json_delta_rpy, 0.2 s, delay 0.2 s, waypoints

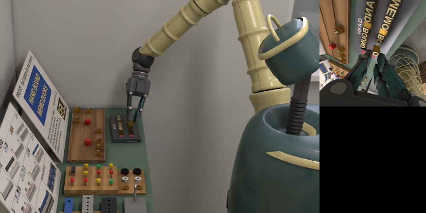R 590 -440 76, 2 50 -86, -92 -32 -21, 16. Base. Camera 214 1326 997, 14 -89 -43, -98 -18 5

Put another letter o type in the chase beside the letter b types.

{"arm": {"position": {"x": 0.7, "y": 0.3, "z": -7.1}, "rotation": {"roll": 0.1, "pitch": 0.4, "yaw": 0.4}, "grip": 0.00}, "base": {"forward": 0.2, "left": 0.0, "turn_left": 0.1}}
